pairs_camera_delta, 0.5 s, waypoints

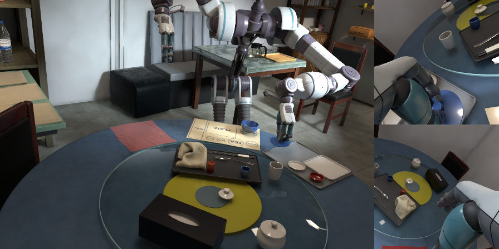R -95 -320 1462, -9 90 43, 16 44 -88, 119, tips 21 -14 152, 30 130 154, 6 130 155. L 462 63 1595, -10 90 42, -12 -43 90, 13, tips 21 -35 153, 29 -71 155, 6 -67 154. Base. Camera 794, 9 -90 -43

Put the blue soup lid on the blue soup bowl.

R: position x=+0 y=+0 z=+0 | L: position x=-86 y=-102 z=+136 rotation rx=-1.3 ry=+12.3 rz=+5.6 grip=-13 thumb thumb_x=+2 thumb_y=-19 thumb_z=-5 index index_x=-1 index_y=+13 index_z=-5 middle middle_x=+0 middle_y=+4 middle_z=-2 | base forward=+0 left=+0 turn_left=+0.0
